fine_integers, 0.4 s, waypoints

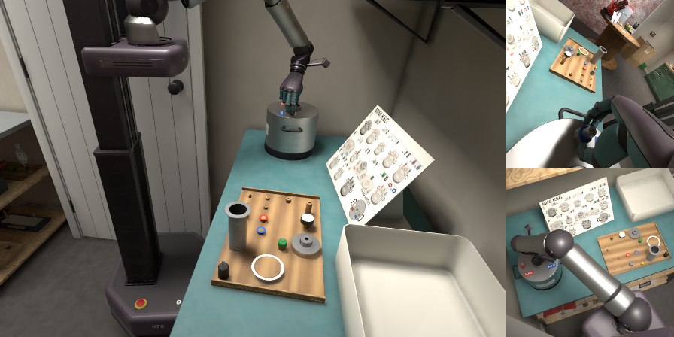R 549 127 996, 0 -1 -100, -48 -88 0, 33, tips 15 23 124, 24 71 125, 6 71 125, -10 40 66, -21 39 60. Base. Camera 285 -992 1394, 9 85 -51, 100 -8 4
54879,12651,99569,30399,-7700,51,3338,1478,2269,12382,2365,7091,12531,628,7122,12489,-1022,4005,6561,-2128,3868,5975,0,0,0

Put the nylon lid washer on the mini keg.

55180,12561,105204,30401,-7702,52,3311,1464,2286,12382,2384,7164,12511,622,7120,12506,-1031,4002,6534,-2085,3873,5972,10,-8,0
